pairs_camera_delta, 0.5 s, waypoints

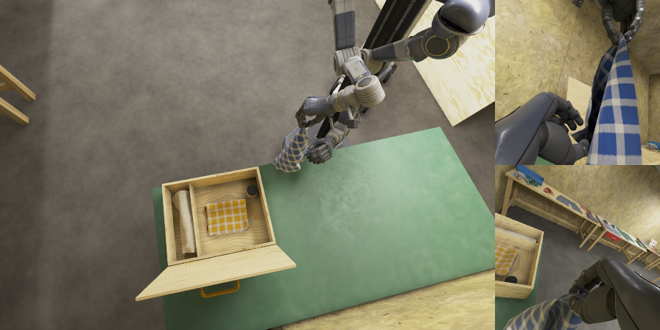R 201 -141 937, -19 42 89, -96 -26 -8, 0, tips 15 43 123, 21 57 126, 5 53 125, -12 50 121, -28 52 110. L 255 -51 1132, -91 42 3, -13 -36 92, 23, tips 15 -29 123, 21 -67 125, 4 -67 125, -13 -67 122, -28 -69 109. Base. Camera 2060, 0 -39 -92

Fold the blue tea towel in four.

R: position x=+0 y=+0 z=+0 thumb thumb_x=+2 thumb_y=+16 thumb_z=-7 index index_x=-1 index_y=-13 index_z=-5 middle middle_x=+0 middle_y=-4 middle_z=-2 ring ring_x=+0 ring_y=+1 ring_z=+0 little little_x=+0 little_y=+1 little_z=+0 | L: position x=-11 y=+5 z=+0 rotation rx=+0.0 ry=+0.0 rz=-0.1 grip=-14 thumb thumb_x=+1 thumb_y=-12 thumb_z=-3 index index_x=+0 index_y=+8 index_z=-1 middle middle_x=+0 middle_y=+5 middle_z=-1 ring ring_x=+0 ring_y=+7 ring_z=+0 little little_x=+0 little_y=+7 little_z=+0 | base forward=+0 left=+0 turn_left=+0.0
